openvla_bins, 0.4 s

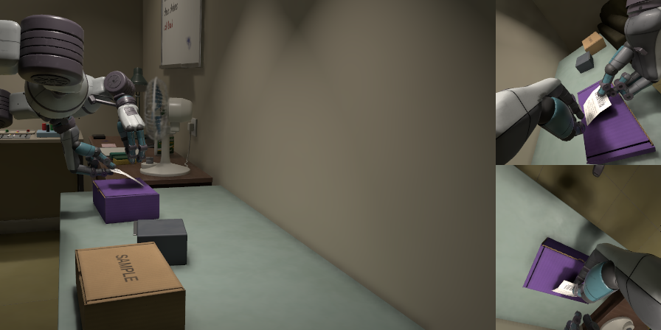R -424 9 1402, 81 34 48, -47 86 19, 0, tips 21 50 153, 25 67 155, 9 55 82. L -371 -27 1483, 3 98 20, -59 -14 79, 7, tips 21 -45 153, 30 -72 155, 6 -72 155. Base. Camera 416, 4 -98 -18

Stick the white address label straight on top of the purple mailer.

128 137 130 116 122 149 1 128 128 128 128 128 128 128 128 128 143 169 103 128 128 128 14 128 128 128 128 128 128 128 128 128 128 128 128
